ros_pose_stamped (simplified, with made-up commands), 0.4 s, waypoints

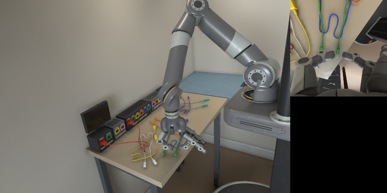R 321 290 29, -2 -1 -100, -88 -48 2, 20, tips 0 -23 158, 30 124 157, 0 20 160, -30 125 157. Base. Camera -143 940 653, 63 -67 -40, -76 -64 -13
pose: {position: {x: 0.3210, y: 0.2900, z: 0.0295}, orientation: {x: 0.860, y: -0.510, z: -0.005, w: 0.009}}
gripper: {position: 0.0199}
thumb: {thumb_x: 0.0000, thumb_y: -0.0228, thumb_z: 0.1580}
index: {index_x: 0.0303, index_y: 0.1245, index_z: 0.1570}
middle: {middle_x: 0.0000, middle_y: 0.0203, middle_z: 0.1599}
ring: {ring_x: -0.0303, ring_y: 0.1245, ring_z: 0.1568}
base: {forward: 0.0000, left: 0.0000, turn_left: 0.000}

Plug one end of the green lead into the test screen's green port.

pose: {position: {x: 0.3218, y: 0.2887, z: 0.0011}, orientation: {x: 0.892, y: -0.452, z: -0.004, w: 0.009}}
gripper: {position: 0.0198}
thumb: {thumb_x: 0.0000, thumb_y: -0.0223, thumb_z: 0.1575}
index: {index_x: 0.0303, index_y: 0.1242, index_z: 0.1572}
middle: {middle_x: 0.0000, middle_y: 0.0208, middle_z: 0.1603}
ring: {ring_x: -0.0303, ring_y: 0.1244, ring_z: 0.1570}
